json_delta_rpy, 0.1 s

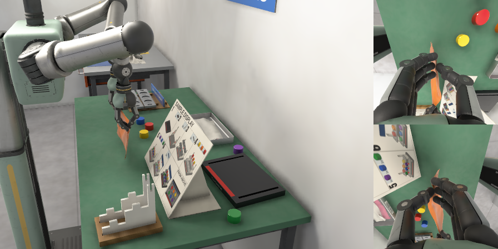R 346 -126 1002, 0 -1 -100, -100 1 0, 0, tips 0 -11 143, 23 -1 146, 0 4 147, -23 -1 145. L 344 72 1003, 0 0 -100, 100 0 0, 0, tips 0 9 143, 23 -5 145, 0 -9 146, -23 -5 145. Base. Camera 213 -1433 1617, 26 87 -43, 96 -28 1

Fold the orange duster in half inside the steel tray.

{"right": {"position": {"x": -0.1, "y": 0.5, "z": 0.1}}, "left": {"position": {"x": -0.1, "y": 0.5, "z": 0.0}}, "base": {"forward": 5.1, "left": 15.7, "turn_left": 0.0}}
